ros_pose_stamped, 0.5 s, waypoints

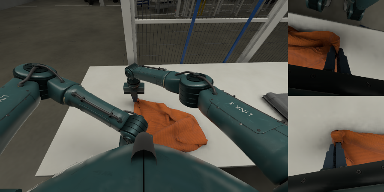R 548 54 838, 1 1 -100, 0 -100 -1, 3. L 243 26 869, 0 0 -100, 0 100 0, 7. Base. Head 0 48. Camera 108 0 1361, 67 0 -74, 0 -100 0
right_pose: {position: {x: 0.5484, y: 0.0536, z: 0.8383}, orientation: {x: -1.000, y: -0.002, z: -0.003, w: 0.004}}
right_gripper: {position: 0.0028}
left_pose: {position: {x: 0.2430, y: 0.0258, z: 0.8691}, orientation: {x: -0.002, y: -1.000, z: -0.001, w: 0.000}}
left_gripper: {position: 0.0067}
base: {forward: 0.0000, left: 0.0000, turn_left: 0.000}
head: {pan: -0.002, tilt: 0.839}

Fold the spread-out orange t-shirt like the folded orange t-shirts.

right_pose: {position: {x: 0.5484, y: 0.0535, z: 0.8383}, orientation: {x: -1.000, y: -0.002, z: -0.003, w: 0.004}}
right_gripper: {position: 0.0001}
left_pose: {position: {x: 0.2322, y: 0.0122, z: 0.8706}, orientation: {x: -0.002, y: -1.000, z: -0.001, w: 0.000}}
left_gripper: {position: 0.0072}
head: {pan: -0.003, tilt: 0.839}
